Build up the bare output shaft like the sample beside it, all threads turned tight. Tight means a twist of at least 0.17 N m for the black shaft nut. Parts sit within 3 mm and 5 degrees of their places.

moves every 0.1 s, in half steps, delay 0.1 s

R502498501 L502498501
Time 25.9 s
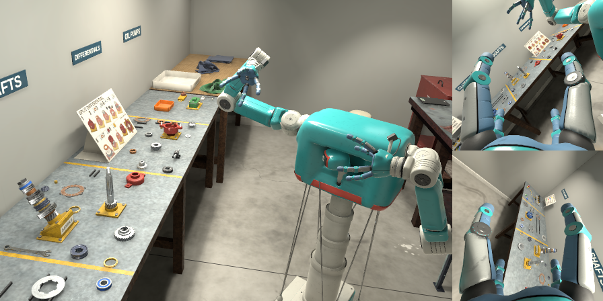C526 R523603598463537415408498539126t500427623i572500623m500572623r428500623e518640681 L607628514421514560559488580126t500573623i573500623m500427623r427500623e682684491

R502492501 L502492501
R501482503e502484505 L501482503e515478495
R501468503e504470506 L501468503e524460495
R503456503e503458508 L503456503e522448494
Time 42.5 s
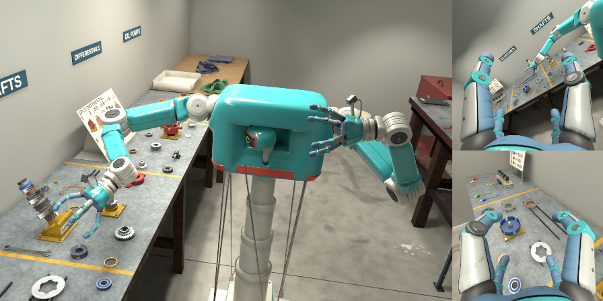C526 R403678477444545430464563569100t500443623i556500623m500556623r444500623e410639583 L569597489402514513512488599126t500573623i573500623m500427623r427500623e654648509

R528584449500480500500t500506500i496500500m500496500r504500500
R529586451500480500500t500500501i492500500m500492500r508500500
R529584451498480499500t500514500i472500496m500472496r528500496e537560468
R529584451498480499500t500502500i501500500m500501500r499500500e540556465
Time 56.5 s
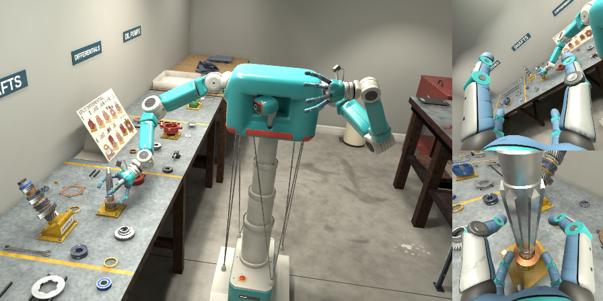C526 R399720586442546433468563571083t500449623i550500623m500546623r457500623e429658684 L583597582402514513512488599126t500573623i573500623m500427623r427500623e668648601

Rr497500500
R499498502r497500501
Rr497500501
R500494500r497500500
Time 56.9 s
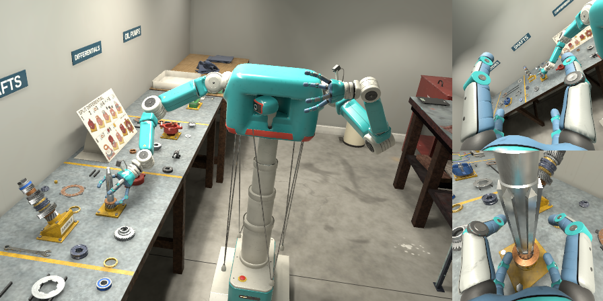C526 R398720586441546433468563571087t500449623i550500623m500550623r453500623e429658684 L583597582402514513512488599126t500573623i573500623m500427623r427500623e668648601

hold
R502492501r498500500
hold
Rr499500500
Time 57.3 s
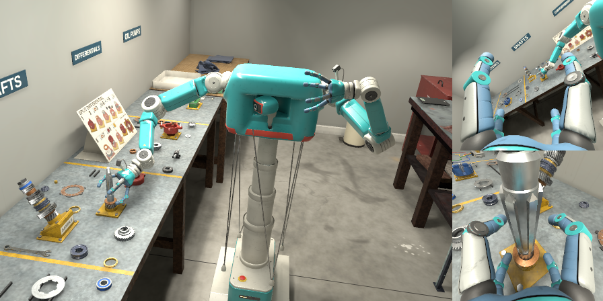C526 R398719586441546433468563571087t500449623i550500623m500550623r451500623e429658684 L583597582402514513512488599126t500573623i573500623m500427623r427500623e668648601

hold
hold
R519486523t500495500i505500500m500506500r495500500
R538470544t500487500i514500500m500514500r486500500
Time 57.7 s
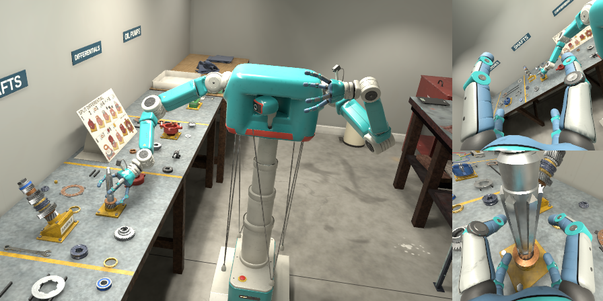C526 R399719586441546433468563571087t500449623i550500623m500550623r450500623e429657684 L583597582402514513512488599126t500573623i573500623m500427623r427500623e668648601

R545446549499498502500t500484501i520500500m500520500r481500500
R537426541499496502500t500488500
R523408522497494501500t500491499m500509499r491500499
R517402501497492501500
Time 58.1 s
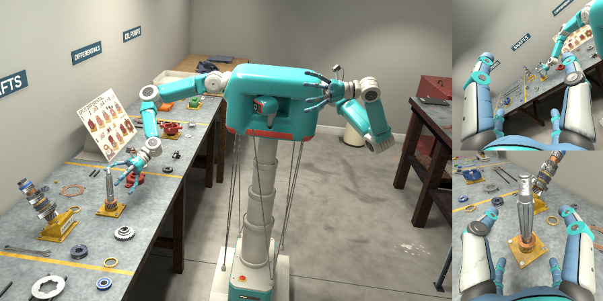C526 R407706596442545432467563570123t500433624i570500623m500569624r431500624e424648693 L583597582402514513512488599126t500573623i573500623m500427623r427500623e668648601

R530418474497490501500
R551442454497490501500t500499500
R564474438499492502500
R568500429499492502500
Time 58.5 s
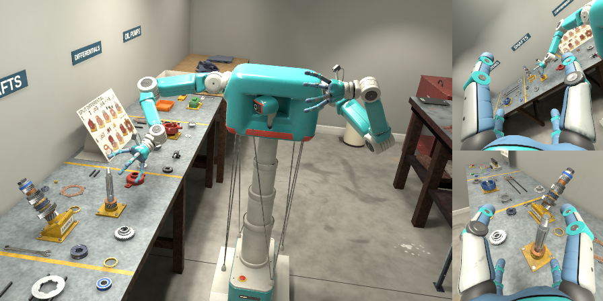C526 R416691589447543427461564566126t500429623i571500623m500570623r430500623e422638692 L583597582402514513512488599126t500573623i573500623m500427623r427500623e668648601

R556516421497492501500
R539524415497490501500
R515534411497490501500
R493540411497490501500
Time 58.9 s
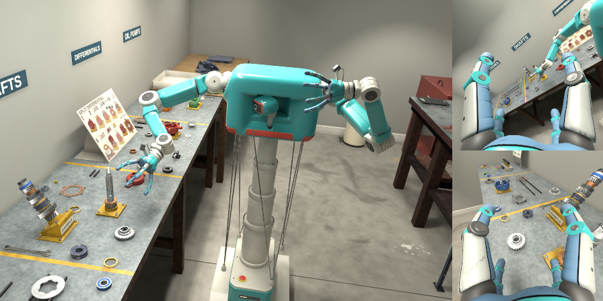C526 R426694573451542424457564563126t500429623i571500623m500570623r430500623e426650678 L583597582402514513512488599126t500573623i573500623m500427623r427500623e668648601

R479544414497492501500
R471544419497492501500
R472538430497494501500
R478530448497494501500
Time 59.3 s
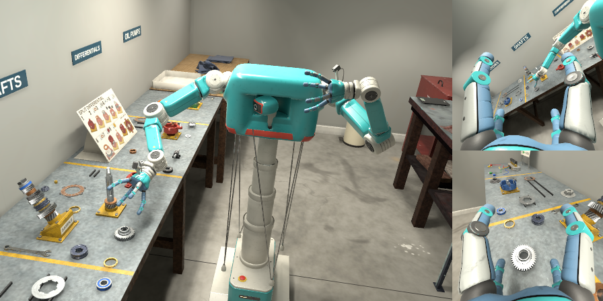C526 R422705551456540420451565559126t500430623i571500623m500570623r430500623e435659663 L583597582402514513512488599126t500573623i573500623m500427623r427500623e668648602

R487514473
hold
R499496502
hold
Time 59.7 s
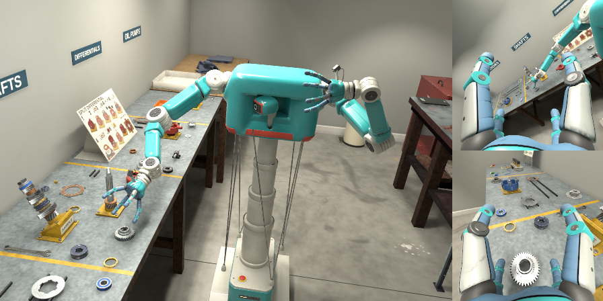C526 R420708545457539418450565557126t500430623i571500623m500570623r430500623e439661657 L583597582402514513512488599126t500573623i573500623m500427623r427500623e668648601

R500502500
R503522497
R507544494503502499500
R506550496
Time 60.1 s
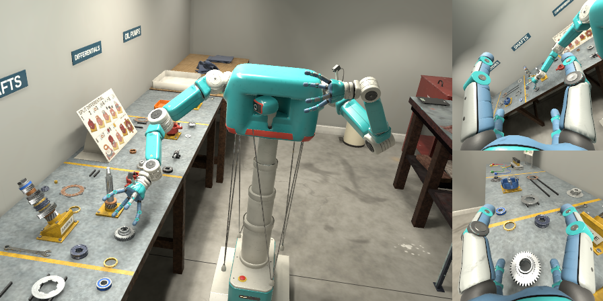C526 R420712545457539418450565557126t500430623i571500623m500570623r430500623e441662656 L583597582402514513512488599126t500573623i573500623m500427623r427500623e668648601

R503546499
R499546502e533534492
R499540502e533532492
R501532503e527520492
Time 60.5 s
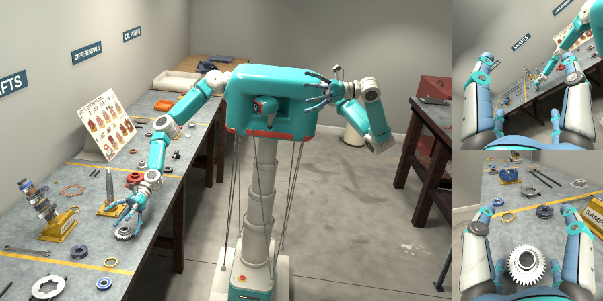C526 R421723544457540419451565558126t500430623i571500623m500570623r430500623e448669653 L583597582402514513512488599126t500573623i573500623m500427623r427500623e668648601

R501520503
R501510503
R500510504
hold
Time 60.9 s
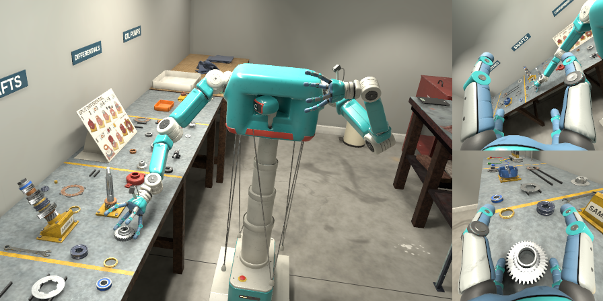C526 R421726544457539419450565558126t500430623i571500623m500568624r431500624e451671651 L583597582402514513512488599126t500573623i573500623m500427623r427500623e668648601

Rm500503499r497500499
Rt500505500i496500500m500498499r502500499
Rt500512500i488500500m500490499r511500499
Rt500512500i488500500m500490499
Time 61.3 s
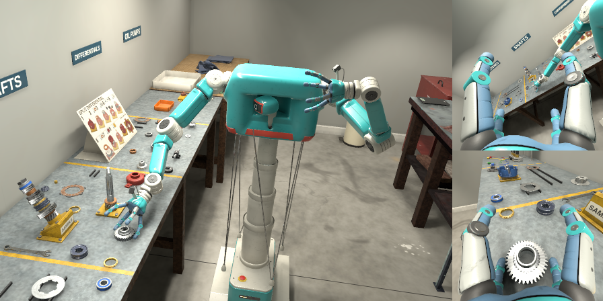C526 R421726544457539419451565558124t500430623i570500623m500567624r432500624e451671651 L583597582402514513512488599126t500573623i573500623m500427623r427500623e668648601

Rt500510500i489500500m500490500r499500500
Rt500506500i489500500m500502500
Rt500505500i489500500r496500501
Rt500505500i496500500
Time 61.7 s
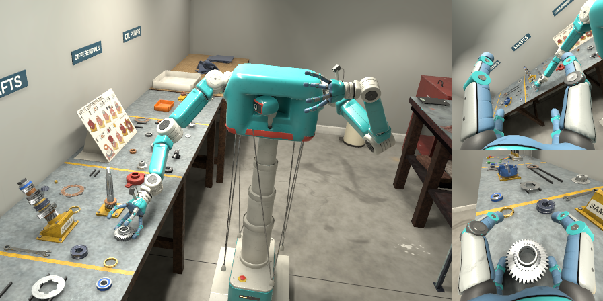C526 R421727544457540419451565558103t500445623i554500623m500561623r438500624e452672651 L583597582402514513512488599126t500573623i573500623m500427623r427500623e668648601

Rt500506500i496500500
Rt500500501i499500500m500498501r499500500
Rt500504501i484500499m500482502r515500502
Rt500518498i464500491m500460497r538500498
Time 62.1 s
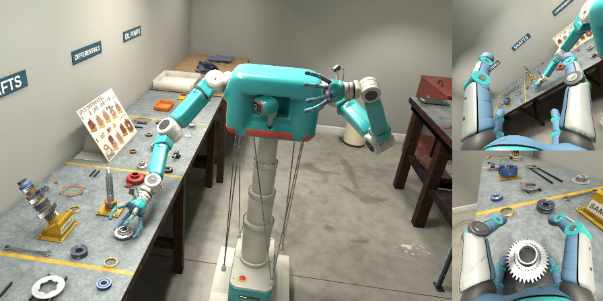C526 R421727544457540419451565558100t500449624i550500623m500562623r438500624e452672651 L583597582402514513512488599126t500573623i573500623m500427623r427500623e668648601

Rt500534492i449500479m500441485r558500487
Rt500533490i457500477m500439481r561500483
R500496500t500520493i477500488
Rt500475505i541500514m500489499r513500498
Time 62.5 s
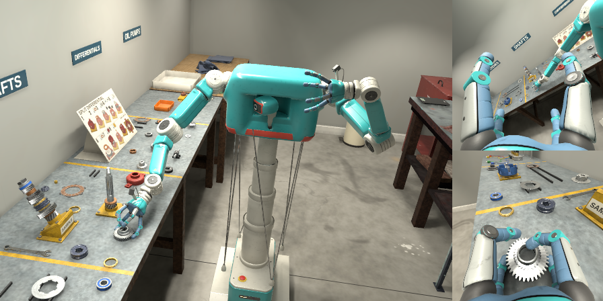C526 R421727544457540419451565558063t500481617i501500606m500557624r442500624e452672651 L583597582402514513512488599126t500573623i573500623m500427623r427500623e668648601

Ri549500519m500487498r515500497
Rm500485498r517500497
Rm500481499r520500498
Rm500479499r522500499
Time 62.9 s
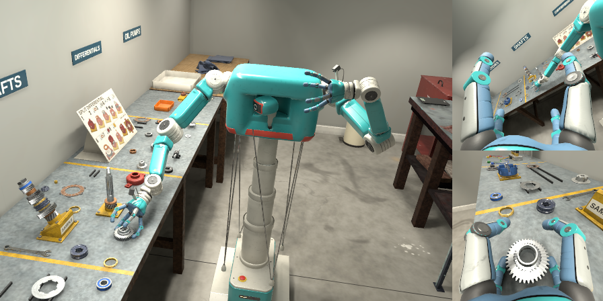C526 R421727544457540419451565558092t500454623i543500623m500559622r440500622e452672651 L583597581402514513512488599126t500573623i573500623m500427623r427500623e668648601

Rm500477499r525500499
Rm500475499r527500499
Rm500473499r529500498
Rm500471498r531500498
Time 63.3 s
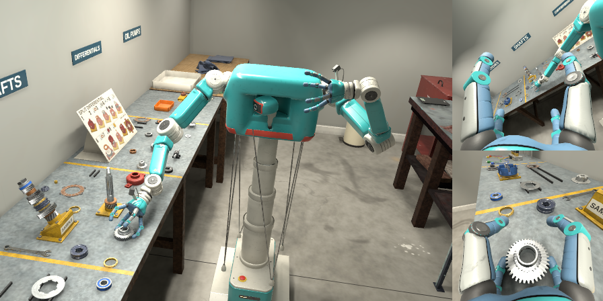C526 R421728544457540419451565558093t500453623i548500623m500558622r441500621e452672651 L583597582402514513512488599126t500573623i573500623m500427623r427500623e668648601

Rm500469498r533500498
R499482502m500468497r535500497
R499456502m500466497r537500496
R498432506m500464496r539500496
